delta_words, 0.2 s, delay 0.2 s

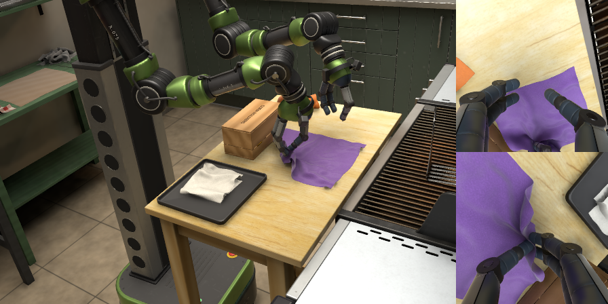R 82 648 1088, -26 97 -5, -94 -26 -21, 0, tips 0 -7 145, 12 4 146, -12 4 146. L 233 610 1196, 0 100 0, 45 0 -89, 36, tips 0 27 146, 12 -26 147, -12 -26 147. Base. Camera 687, -6 51 86, 99 11 0

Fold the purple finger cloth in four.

R left 3 down 10 near 1 tipaway 2 ccw 1 tipright 10t500515492i500488494m500489495 L right 0 close 1t500500500i500500500m500500500 B500500500
